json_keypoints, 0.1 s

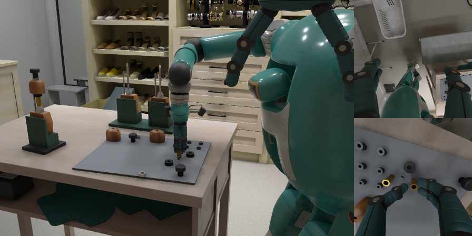R 373 -154 48, 0 0 -100, 4 100 0, 19, tips 0 -19 145, 12 17 147, -12 18 147. L 301 437 381, -1 0 -100, 82 -58 -1, 126, tips 0 75 145, 12 -74 147, -12 -74 147. Base. Camera 485 837 466, -10 -95 -31, -99 10 0
{"right": {"points": [372.8, -153.9, 168.3, 372.0, -173.6, 48.3, 373.6, -134.4, 48.3], "thumb": [0.0, -18.8, 145.5], "index": [11.5, 17.2, 146.8], "middle": [-11.5, 17.8, 146.9]}, "left": {"points": [301.4, 436.4, 500.6, 360.3, 394.7, 380.1, 241.0, 479.0, 381.1], "thumb": [0.0, 75.1, 145.4], "index": [11.5, -74.0, 146.6], "middle": [-11.5, -74.0, 146.6]}, "base": [0.0, 0.0, 0.000]}

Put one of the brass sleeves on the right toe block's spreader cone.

{"right": {"points": [372.5, -154.0, 164.5, 371.8, -173.8, 44.6, 373.4, -134.3, 44.5], "index": [11.5, 17.6, 146.9], "middle": [-11.5, 18.1, 147.0]}, "left": {"points": [301.3, 436.5, 500.7, 360.3, 394.8, 380.2, 240.9, 479.1, 381.2]}, "base": [0.2, 0.1, 0.000]}
